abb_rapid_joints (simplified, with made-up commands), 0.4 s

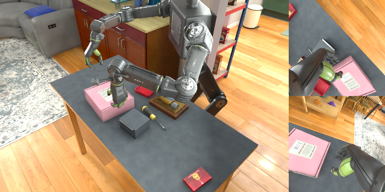R joints 80 19 -78 74 71 -72 42, 572 -13 189, -29 10 -95, 93 29 -25, 35, tips 15 22 125, 21 72 125, 4 72 125, -12 72 122, -27 74 109. L joints 55 57 -45 93 78 -98 143, 507 314 186, 30 -65 -69, 29 -63 72, 35, tips 15 -22 124, 22 -72 125, 4 -72 125, -12 -72 122, -28 -74 109. Torso joints 464. Base. Camera 481 1151 898, -13 -75 -65, -98 18 -1
T_ROB_R: MoveAbsJ [80.0,18.6,-77.6,73.8,71.4,-72.2,41.8], v10, fine, tool0;
T_ROB_R: g_MoveTo 34.5;
T_ROB_R: Set_thumb [14.8,22.1,124.6];
T_ROB_R: Set_index [21.2,71.7,125.2];
T_ROB_R: Set_middle [3.6,71.6,125.4];
T_ROB_R: Set_ring [-12.5,72.3,121.8];
T_ROB_R: Set_little [-27.1,74.2,109.2];
T_ROB_L: MoveAbsJ [55.3,57.2,-45.2,93.5,77.9,-97.7,142.8], v10, fine, tool0;
T_ROB_L: g_MoveTo 34.9;
T_ROB_L: Set_thumb [15.2,-22.0,124.0];
T_ROB_L: Set_index [21.5,-71.6,125.2];
T_ROB_L: Set_middle [4.3,-72.2,125.4];
T_ROB_L: Set_ring [-12.2,-71.9,122.0];
T_ROB_L: Set_little [-27.5,-73.8,109.3];
Set_torso [463.9];
Set_base [0.0,0.0,0.0];

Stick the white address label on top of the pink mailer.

T_ROB_R: MoveAbsJ [80.4,19.9,-76.9,73.7,72.3,-72.9,40.1], v40, fine, tool0;
T_ROB_R: g_MoveTo 34.7;
T_ROB_R: Set_thumb [14.9,22.1,124.6];
T_ROB_R: Set_index [21.1,71.4,125.9];
T_ROB_R: Set_middle [3.6,71.4,125.3];
T_ROB_R: Set_ring [-12.3,72.5,121.8];
T_ROB_R: Set_little [-27.2,74.3,109.2];
T_ROB_L: MoveAbsJ [55.1,58.9,-44.4,94.2,79.2,-98.4,142.2], v40, fine, tool0;
T_ROB_L: g_MoveTo 35.0;
T_ROB_L: Set_thumb [15.4,-22.1,124.1];
T_ROB_L: Set_index [21.6,-71.8,125.2];
T_ROB_L: Set_middle [4.4,-71.8,125.3];
T_ROB_L: Set_ring [-12.2,-72.0,122.0];
T_ROB_L: Set_little [-27.5,-74.0,109.3];
Set_base [0.2,0.0,0.0];
